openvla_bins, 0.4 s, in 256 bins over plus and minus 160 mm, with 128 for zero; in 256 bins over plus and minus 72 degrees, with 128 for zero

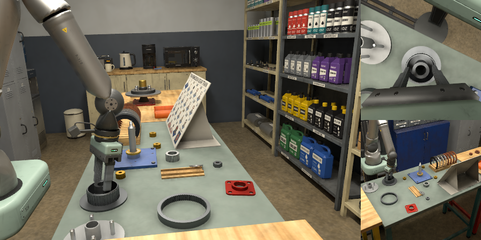R -218 172 809, -13 98 14, -60 -19 78, 58. Base. Camera 1247, -3 -96 -26

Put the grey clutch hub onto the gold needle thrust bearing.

128 128 128 128 128 128 42 128 128 128
